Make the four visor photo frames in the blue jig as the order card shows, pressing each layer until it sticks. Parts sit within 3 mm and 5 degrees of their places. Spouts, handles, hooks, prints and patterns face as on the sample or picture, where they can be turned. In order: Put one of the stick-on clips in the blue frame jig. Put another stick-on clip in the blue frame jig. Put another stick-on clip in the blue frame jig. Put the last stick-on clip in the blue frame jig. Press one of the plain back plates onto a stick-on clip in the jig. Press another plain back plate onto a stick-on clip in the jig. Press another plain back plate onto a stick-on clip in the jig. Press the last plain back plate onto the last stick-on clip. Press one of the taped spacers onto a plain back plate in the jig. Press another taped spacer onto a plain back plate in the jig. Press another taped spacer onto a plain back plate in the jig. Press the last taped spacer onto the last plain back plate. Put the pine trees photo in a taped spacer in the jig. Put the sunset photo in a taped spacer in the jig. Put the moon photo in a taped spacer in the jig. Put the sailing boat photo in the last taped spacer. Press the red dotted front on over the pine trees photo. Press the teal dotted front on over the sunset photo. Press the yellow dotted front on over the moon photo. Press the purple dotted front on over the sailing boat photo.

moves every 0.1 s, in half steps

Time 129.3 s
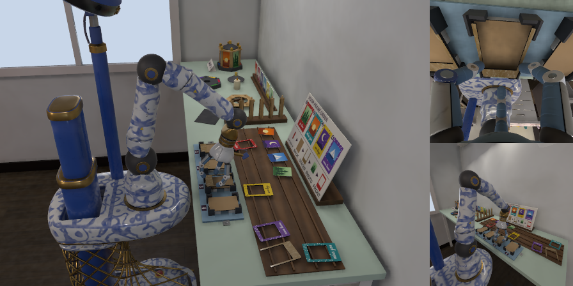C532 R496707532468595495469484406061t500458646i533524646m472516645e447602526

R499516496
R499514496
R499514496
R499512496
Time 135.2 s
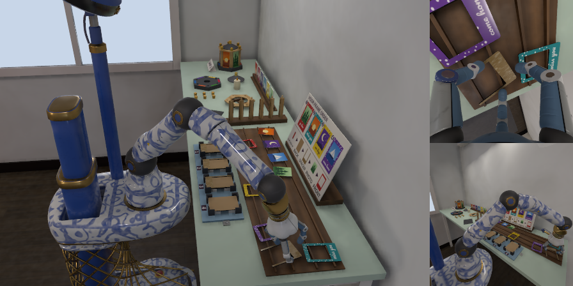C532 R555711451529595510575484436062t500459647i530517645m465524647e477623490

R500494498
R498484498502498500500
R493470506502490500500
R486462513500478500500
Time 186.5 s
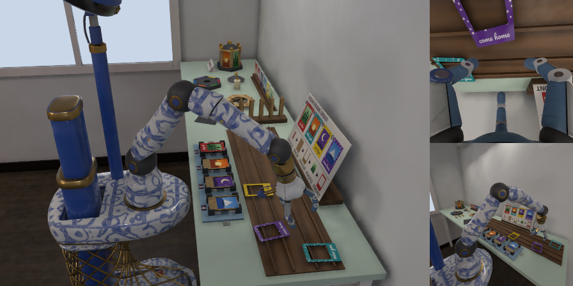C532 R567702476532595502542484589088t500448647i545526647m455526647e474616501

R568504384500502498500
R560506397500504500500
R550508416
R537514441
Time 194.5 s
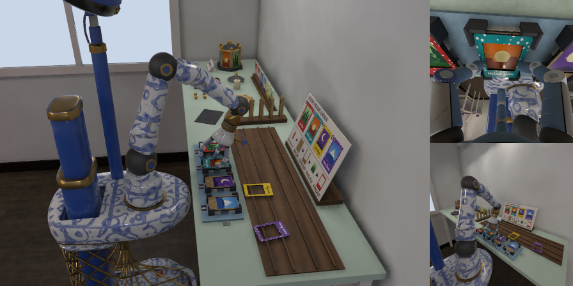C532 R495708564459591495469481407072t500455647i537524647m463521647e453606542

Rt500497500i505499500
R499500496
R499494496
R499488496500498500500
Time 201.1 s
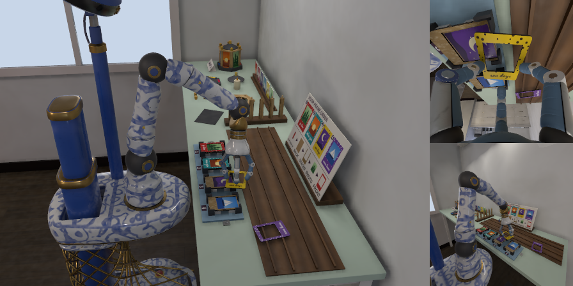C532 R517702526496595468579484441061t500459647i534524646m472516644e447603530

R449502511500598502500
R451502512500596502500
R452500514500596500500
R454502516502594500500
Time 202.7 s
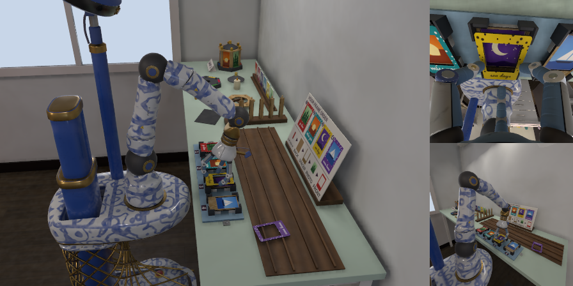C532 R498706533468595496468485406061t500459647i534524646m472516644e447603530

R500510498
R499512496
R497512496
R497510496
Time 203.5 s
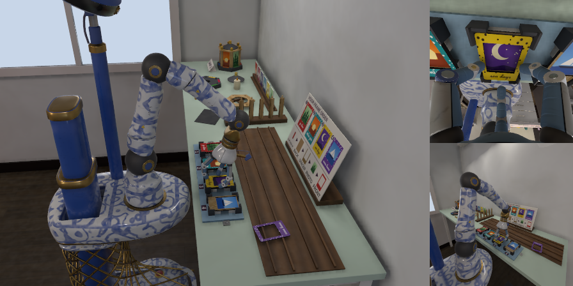C532 R498708533468595496469486406060t500459646i533525646m472516644e450603532

hold
hold
R497506496t500504499i495493499m499501500
R497500496t500499500i500496501m494503502
R497498496t500495500i505499501m489506502
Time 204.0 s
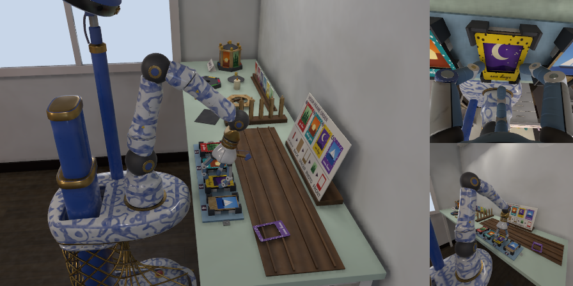C532 R498708533468595496469486406061t500459646i533525646m471517645e449603531

Rt500493501i507500501m488507502
Rt500494500i508500500
Rt500497500i507500500
R499500496i503499500
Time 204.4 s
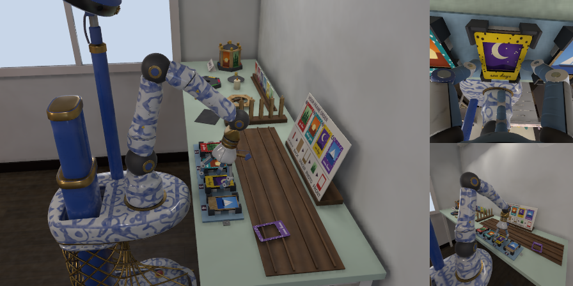C532 R498708533468595496468485406078t500453646i541524647m460523647e449603531

R499494496
R499488496i499500500
R506480489
R514476477500498500500t500497500i502502500m497501500
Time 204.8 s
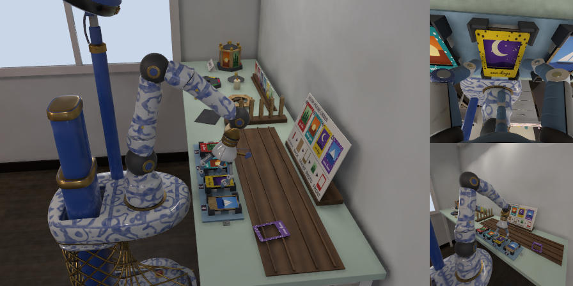C532 R499705533468595496468485406079t500452646i542524647m459524647e448603530

R527484455t500495500i503502500m496502500
R542494436500496500500t500496500
R558500416500496500500i502501500
R568502404498494498500
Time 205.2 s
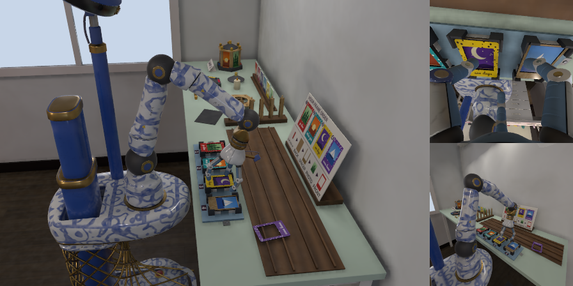C532 R507703521467594495471485406087t500448646i544526647m456525647e455605532

R570502395498494498500
R572502395498494498500
R572502393498494498500
R574504393498494498500
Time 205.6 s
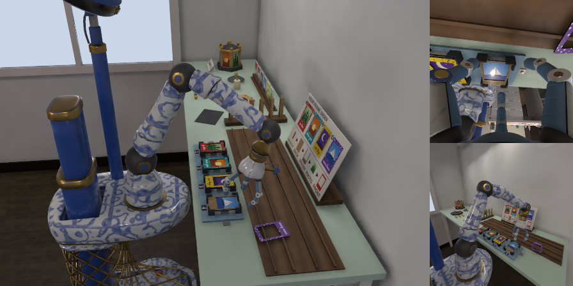C532 R522702500467594493474484405087t500448646i545526647m456526647e473612531

R574504395497494496500
R570504397497494496500
R561506410500494498500
R551508424500494498500
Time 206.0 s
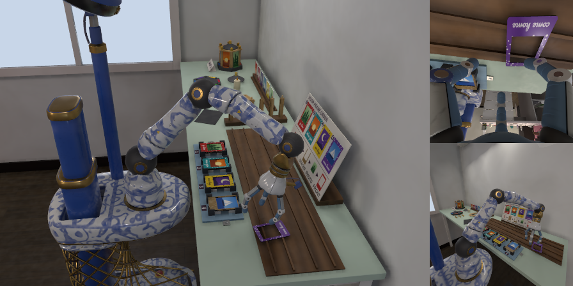C532 R536703479468594492478484404087t500448646i545526647m456526647e488624522

R536514446
R522520467
R511518483
R503514493
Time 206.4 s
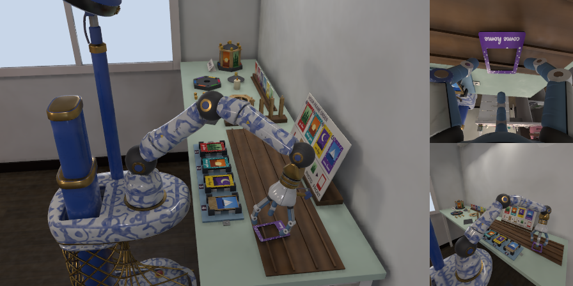C532 R542706471469595491479484404087t500448646i545526647m456526647e494630517

R500508498
hold
hold
hold
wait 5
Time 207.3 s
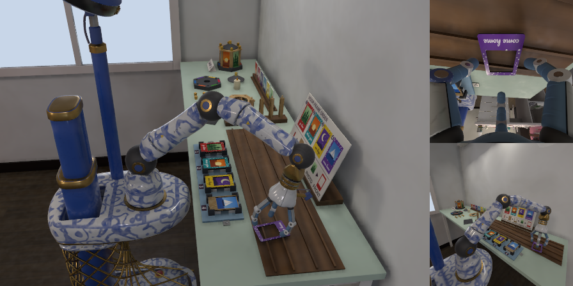C532 R542707471469595491479484404087t500448646i545526647m456526647e494630517

R498506498
R496510499
R493518497
R493522495
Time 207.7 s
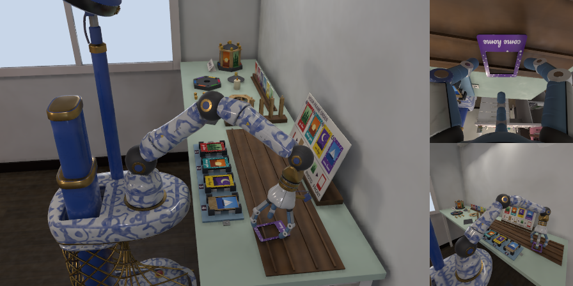C532 R541709472469595491479484404087t500448646i545526647m456526647e494630518

R495520495
R497514496t500503500i498499500m502499500
R497508496t500509500i493496500m507496500
R497506496t500512500i490494500m510494500
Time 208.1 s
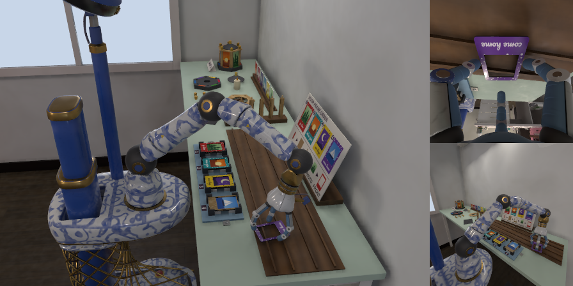C532 R541711471469595491479484404078t500454647i541524647m459524647e495630518

Rt500507500i494496500m506496500
Rt500504499i495497499m505497499
Rt500507499i490494498m509495498
hold
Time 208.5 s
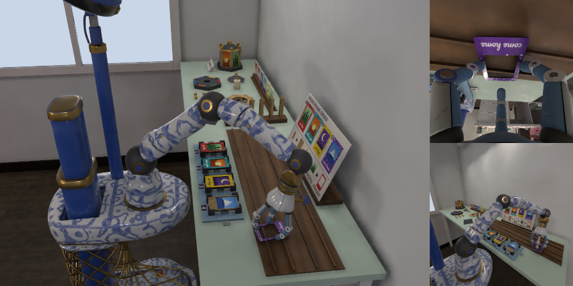C532 R541711471469595491479484404065t500458646i536523646m468518646e494630518

R500502498
R500494498
R498484498500498500500
R494468499500490500500
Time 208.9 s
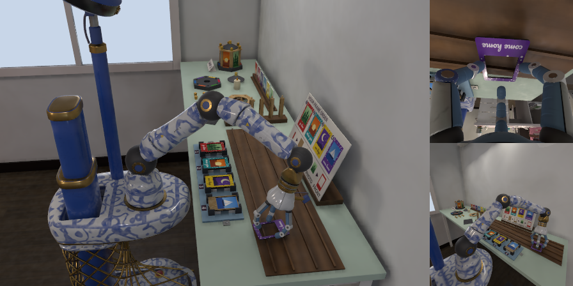C532 R541709471469595490480484403061t500459647i534524646m472516645e494630518

R491460504500480500500
R484466510500464500500
R476478513500446500500
R469490519500426500500
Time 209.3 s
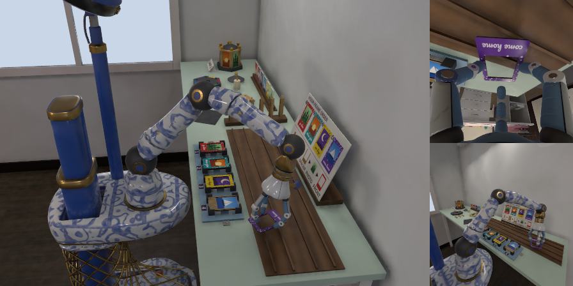C532 R537702474474595481511483402061t500459647i534524646m472516645e487622521

R466496522500414500500
R465500526500406500500
R463502528500406500500
R463502530502404502500
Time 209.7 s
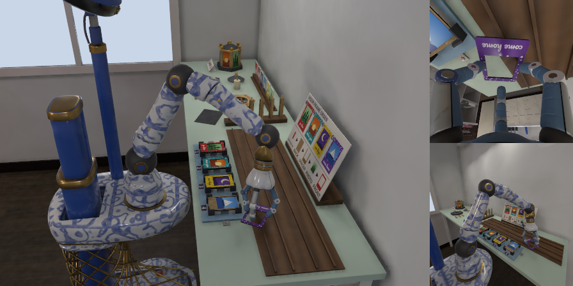C532 R531702479492595468570483430061t500459647i534524646m472516645e469610525

R465502530502406502500
R466502532500406500500
R464502534500406500500
R464502534500406502500
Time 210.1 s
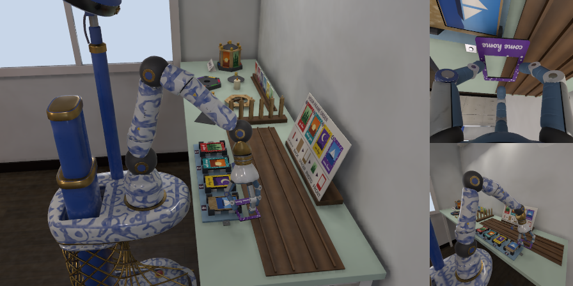C532 R524702487513594470598483491061t500459647i534524646m472516645e449603523

R464502534502406502500
R463502536502406502500
R461502537502404500500
R463502536500404500500
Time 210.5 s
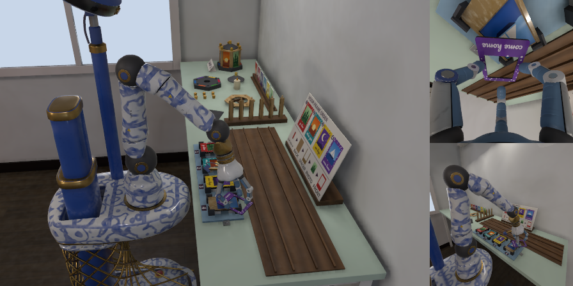C532 R517702496529594484582484555061t500459647i534524646m472516645e432601519

R463502536500408500500
R466502532500418502500e457504472
R470504525500430502500
R479510517500452502500
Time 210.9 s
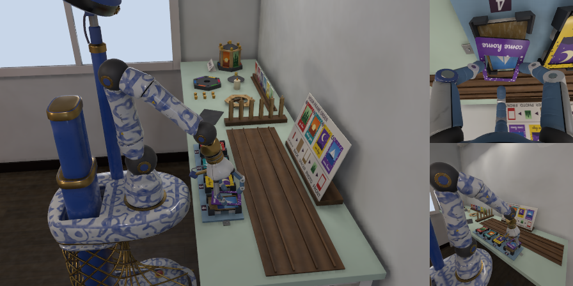C532 R511702503533595501541485590061t500459647i534524646m472516645e420602513

R486516509500470500500
R492516502500486500500
R497512496
hold
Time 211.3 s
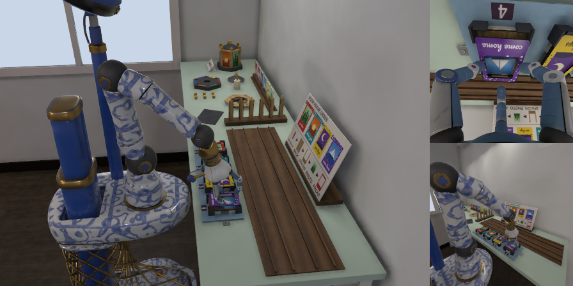C532 R509705505532595504533485593061t500459647i534524646m472516645e419603511

hold
R501502494
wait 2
R499506494500498500500
R497508495498496500500
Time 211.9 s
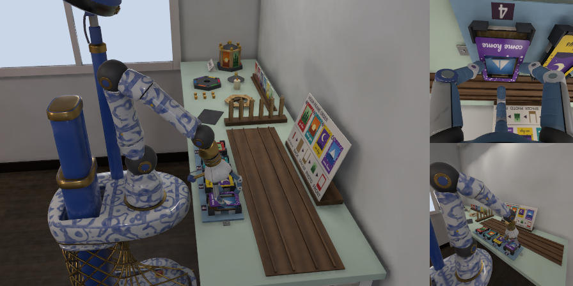C532 R509705504532595504533485593061t500459647i534524646m472516645e420602511

R497512495
R499514494
R501514494
R501514494
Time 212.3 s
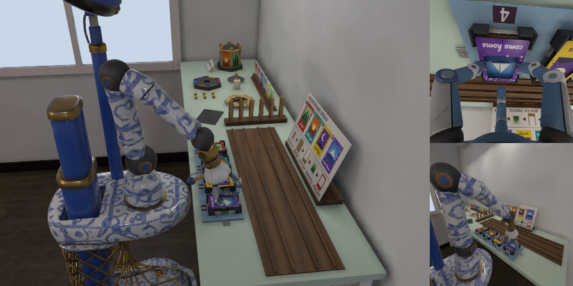C532 R509707504532595504531486594061t500459647i534524646m472516645e421602512

R501514494
R501514494
R501514494
R501516496
